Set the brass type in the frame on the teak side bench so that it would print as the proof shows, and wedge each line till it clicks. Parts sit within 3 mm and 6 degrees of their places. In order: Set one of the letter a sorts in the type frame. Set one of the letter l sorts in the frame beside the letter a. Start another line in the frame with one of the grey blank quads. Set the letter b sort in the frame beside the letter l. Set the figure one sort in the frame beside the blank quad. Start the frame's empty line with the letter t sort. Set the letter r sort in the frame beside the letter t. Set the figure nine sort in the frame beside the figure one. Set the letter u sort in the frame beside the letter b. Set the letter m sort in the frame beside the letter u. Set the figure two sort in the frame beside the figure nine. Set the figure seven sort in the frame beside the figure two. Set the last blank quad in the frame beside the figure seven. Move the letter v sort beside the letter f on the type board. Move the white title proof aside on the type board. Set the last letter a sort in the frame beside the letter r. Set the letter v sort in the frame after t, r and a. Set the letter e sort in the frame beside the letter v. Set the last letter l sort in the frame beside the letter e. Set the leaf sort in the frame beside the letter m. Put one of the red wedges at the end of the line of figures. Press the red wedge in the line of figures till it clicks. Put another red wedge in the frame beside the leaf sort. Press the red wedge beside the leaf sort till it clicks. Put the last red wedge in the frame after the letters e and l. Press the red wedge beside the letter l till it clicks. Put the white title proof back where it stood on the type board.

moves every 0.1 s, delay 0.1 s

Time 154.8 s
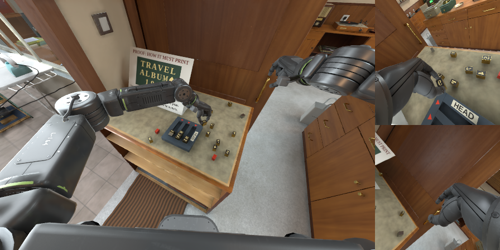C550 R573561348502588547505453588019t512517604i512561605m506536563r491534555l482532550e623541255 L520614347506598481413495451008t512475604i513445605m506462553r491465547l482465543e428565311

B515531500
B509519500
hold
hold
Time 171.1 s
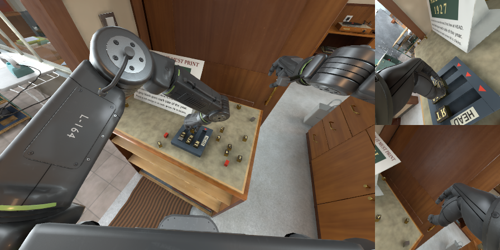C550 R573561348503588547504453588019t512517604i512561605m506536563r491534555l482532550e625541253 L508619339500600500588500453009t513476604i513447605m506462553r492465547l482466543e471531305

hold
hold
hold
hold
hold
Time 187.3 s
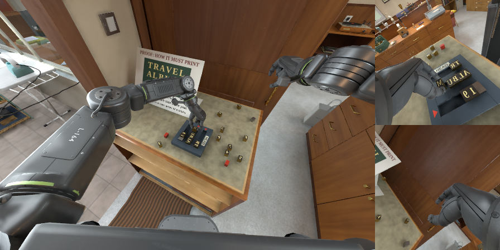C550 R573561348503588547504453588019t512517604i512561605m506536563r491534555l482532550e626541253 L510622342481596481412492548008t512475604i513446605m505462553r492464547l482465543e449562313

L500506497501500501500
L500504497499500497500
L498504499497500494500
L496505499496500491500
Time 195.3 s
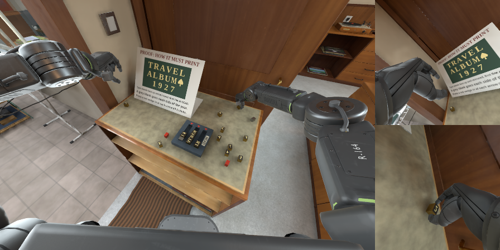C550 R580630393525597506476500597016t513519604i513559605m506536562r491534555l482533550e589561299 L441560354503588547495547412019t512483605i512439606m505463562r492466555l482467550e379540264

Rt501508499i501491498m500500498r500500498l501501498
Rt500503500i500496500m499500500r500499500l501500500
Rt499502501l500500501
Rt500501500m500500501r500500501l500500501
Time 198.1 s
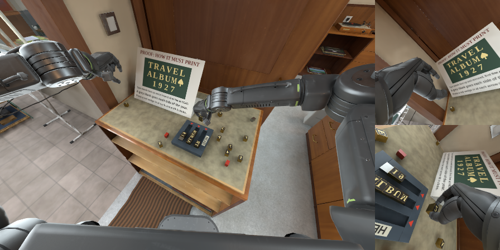C550 R514615351518596520423502563009t513524604i513554605m505538553r492535547l482535543e587542299 L441560354503588547495547412019t512483605i512439606m505463562r492466555l482467550e379540264

R459507472500485502500
R468510479500486502500
R476513484500488502500
R486510490500491501500
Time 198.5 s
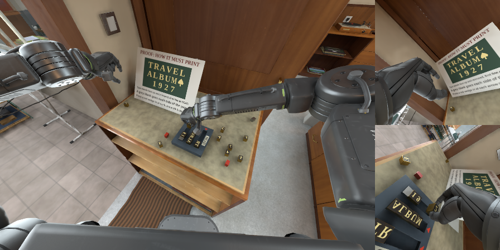C550 R502618344514597522414500550009t513524604i513554605m505538553r492535547l482535543e582545302 L441560354503588547495547412019t512483605i512439606m505463562r492466555l482467550e380540264

hold
hold
hold
hold
R500506500498501496500
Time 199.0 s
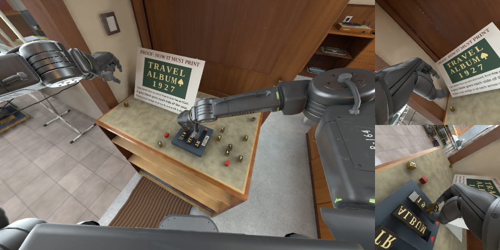C550 R500620343512597523411500546009t513524604i513554605m505538553r492535547l482535543e581546302 L441560354503588547495547412019t512483605i512439606m505463562r492466555l482467550e379540264

R500512501495501492500e479494506
R500513501495501492500
R500510500
R499506499500500500500
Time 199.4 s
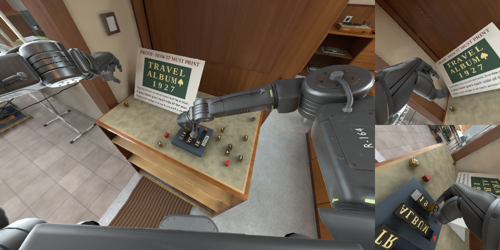C550 R500623343519596519412508547009t513524604i513554605m505538553r492535547l482535543e576545304 L441560354503588547495547412019t512483605i512439606m505463562r492466555l482467550e380540264

R500504499502500503500
R501504499504500506500
R503505497505500508500
R502506496504500507500
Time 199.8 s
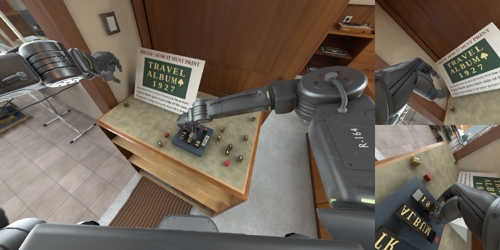C550 R500625343516597521412505547009t513524604i513554605m505538553r492535547l482535543e578548303 L441560354503588547495547412019t512483605i512439606m505463562r492466555l482467550e379540265

R501505494
R500503495
hold
hold
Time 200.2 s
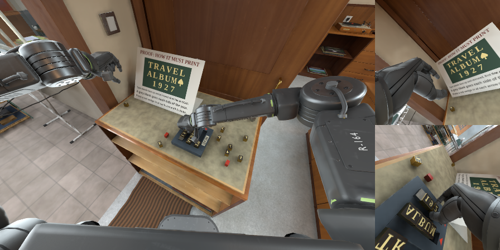C550 R499626342511597523412499547009t513524604i513554605m505538553r492535547l482535543e580551303 L441560354503588547495547412019t512483605i512439606m505463562r492466555l482467550e379540264

hold
Rt501510497i501491497r500501500
Rt500503499i500497499
Rt500499500i500501500r500499500
Rt500499500r500499500
Rt500498500i500501500
Ri500501500
R501498499
R501493499
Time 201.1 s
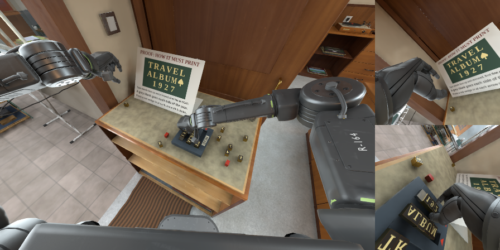C550 R499626342511597523412499547013t512522604i513556605m505538553r492535547l482535543e580551303 L441560354503588547495547412019t512483605i512439606m505463562r492466555l482467550e379540264

R501485499t500499500i500501500m500499503r500500502l500500501
R501474499t500498500i500502500m500499506r500499503l500499504e499478498
R504466498499500500500t500496500i500504500m500499507r499501504
R519465494497496501500m500500503r500499505l500499502
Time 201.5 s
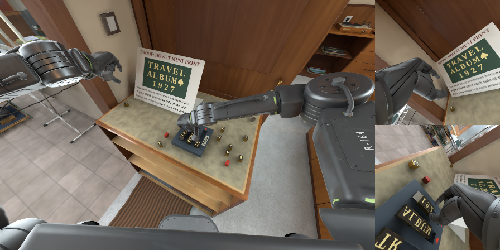C550 R500620342511597523412499547015t512520604i513559605m505536558r492534550l482534546e581546302 L441560354503588547495547412019t512483605i512439606m505463562r492466555l482467550e379540264

R536470488494493501500m500500502l500500501
R553481482492490501500m500500502l500500501
R563491477490489501500m500500503r500500502 L502499499500499501500
R568500474490490502500l501499503
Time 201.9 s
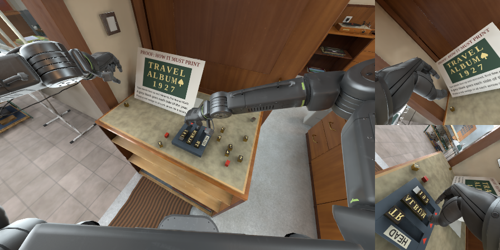C550 R513613338509598517408501539018t512518604i513561605m505536561r492534554l481534547e593537294 L441561354503588547495547412019t512483605i512439606m505463562r492466555l482467550e380540265

R569506472491490503500 L501499499
R568510471491490503500 L501499499500500500500
R567514471492490503500e551527453
R561516474492491503500e541527457
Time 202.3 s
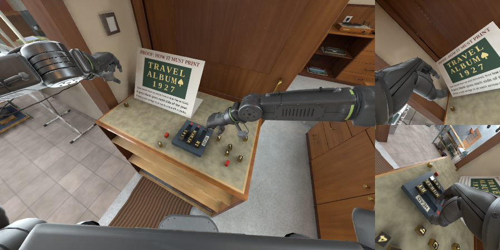C550 R535615329504600509404502528019t512517604i513561605m505536562r492534555l482533550e611543280 L441560354503588547496547412019t512483605i512439606m505463562r492466555l482467550e379540265

R553517479493492504500e532525462
R540520485494493503500
R529521490495494502500
R516516494
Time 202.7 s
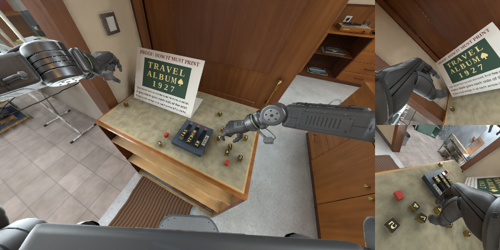C550 R549621323500600502402499520019t512517604i513561605m505536562r492534555l482533550e620550270 L441560354503588547496547412019t512483605i512439606m505463562r492466555l482467550e379540265

R508509497498498500500
hold
hold
hold
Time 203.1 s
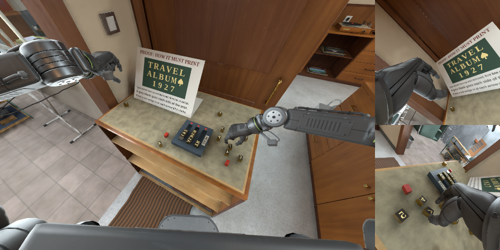C550 R551623323500600500402499519019t512517604i513561605m505536562r492534555l482533550e620551270 L441560354503588547496547412019t512483605i512439606m505463562r492466555l482467550e379540265

R500508499500499500500
R500516500
R500519500
R500517499
R500511499
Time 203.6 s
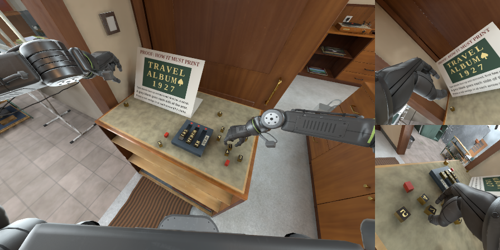C550 R551628323499600500402499518019t512517604i513561605m505536562r492534555l482533550e619554271 L441560354503588547496547412019t512483605i512439606m505463562r492466555l482467550e379540265

hold
R500501499500500500500
Rt501502501i500499501
Rt501503500i500497500
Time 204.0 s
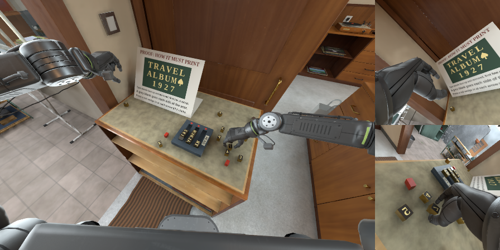C550 R551630323500600500402500518019t512518604i513561605m505536562r492534555l482533550e619554272 L441560354503588547496547412019t512483605i512439606m505463562r492466555l482467550e379540265

Rt500501500i500499500
Ri500499500
Rt500502500i500498500
Rt500504500i500496500
Ri500495500
Rt500504500i500495500
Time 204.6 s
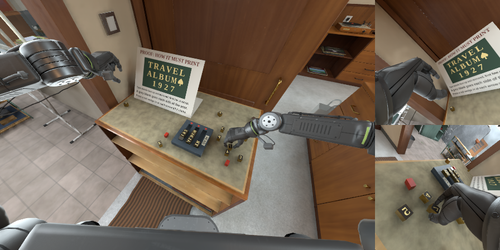C550 R551630323500600500402500518012t513522604i513556605m505536562r492534555l482533550e619554271 L441560354503588547496547412019t512483605i512439606m505463562r492466555l482467550e379540265

R500500499t500503500i500495500
Rt500503500i500495500
Rt500503500i500495500
Rt500503501i500499500
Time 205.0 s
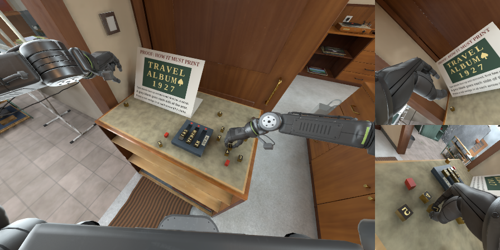C550 R551630323500600500402500518006t513525604i513552606m505536562r492534555l482533550e619554272 L441560354503588547496547412019t512483605i512439606m505463562r492466555l482467550e379540265

Rt499500500i501497499
Rt500505498i501492497m500500499l500500499
Rt501511496i502486495m500500497r500500497l500500498
Rt502515495i502485495
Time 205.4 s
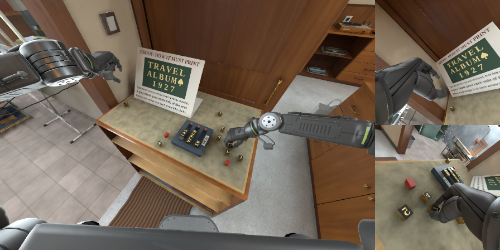C550 R551630323500600500402500518005t513525604i513550605m505537561r492534555l482533549e619554272 L441560354503588547496547412019t512483605i512439606m505463562r492466555l482467550e379540265

R500498499m500500497l501500498
R500493499m500500497r500500498l501501498
R500487499r500500498
R500479499m500500497r500500498l500500498
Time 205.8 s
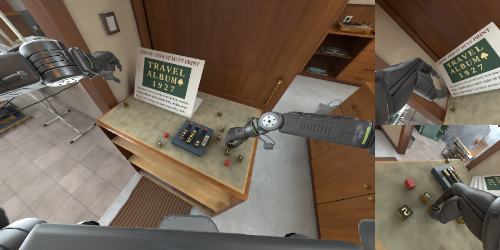C550 R551628323499600500402499518005t513526604i513549605m505537557r492534551l483533547e620554271 L441560354503588547496547412019t512483605i512439606m505463562r492466555l482467550e379540265

R499472500500501500500e501487497
R492467507499508499500m500500498r500500498l500500498
R484466515498515498500m500500498r500500498
R473468523497521497500
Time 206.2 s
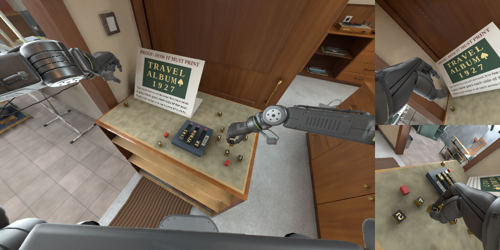C550 R549620325500600499403501524005t513526604i513549605m505537555r492534549l482533545e619549271 L441560354503588547496547412019t512483605i512439606m505463562r492466555l482467550e379540265

R466471529496524496500
R459476532496525496500m500501498r499501499l500501499
R455480532497525496500e459475539
R451483531498525496500e454475538
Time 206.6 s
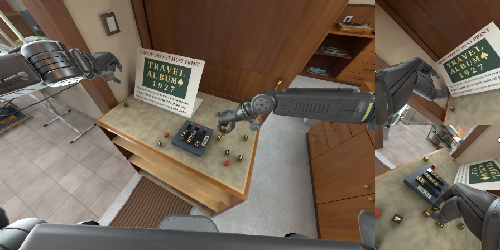C550 R537612335504600494413507549005t513526604i513549605m505538553r491534548l482534544e609540282 L441560354503588547496547412019t512483605i512439606m505463562r492466555l482467550e379540265

R449486530499525496500e447475537 L500499498
R447490528500525497500r500501499l500501499e441474535
R446493527501525497500
R445497524503525498500
